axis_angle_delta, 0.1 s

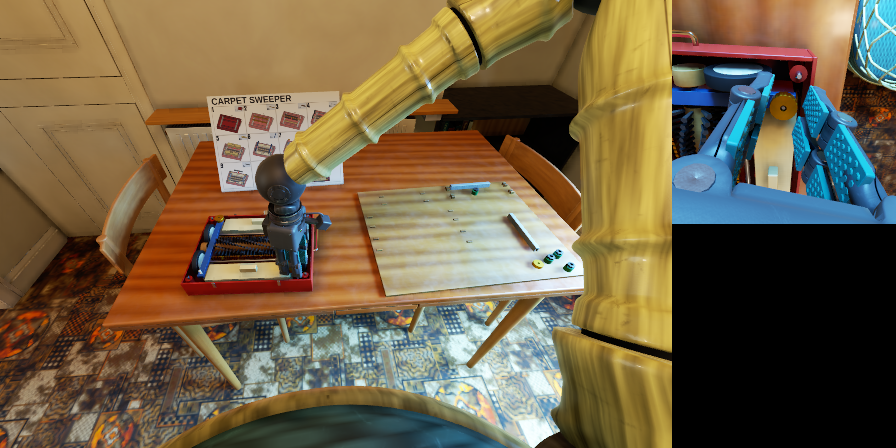R 540 25 858, 0 2 -100, -94 35 1, 29. Base. Head -8 44. Camera 131 -13 1373, 71 -10 -70, -15 -99 0

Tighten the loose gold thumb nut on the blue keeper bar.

position: 0.0 0.1 -0.4; rotation: -0.54 -0.73 0.42 0.1
